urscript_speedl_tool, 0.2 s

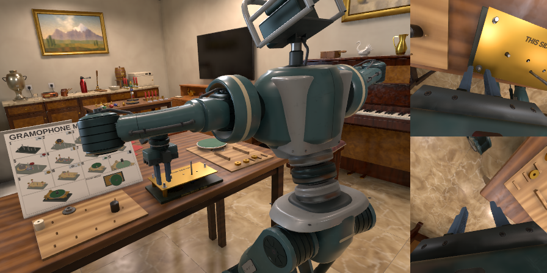R 396 323 1184, 1 100 -1, -100 1 -3, 51. L -170 393 834, 0 100 0, 79 0 61, 25. Base. Camera 1272, -2 28 96, 100 6 0

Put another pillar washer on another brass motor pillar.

speedl(in_tool([-0.071, 0.146, 0.046, -0.01, 0.02, -1.65]), a=5) # right
rq_move(196) # right
speedl(in_tool([-0.008, -0.038, -0.178, 0.00, -0.04, -0.18]), a=5) # left
rq_move(196) # left
set_base([0.000, 0.000, 0.00])
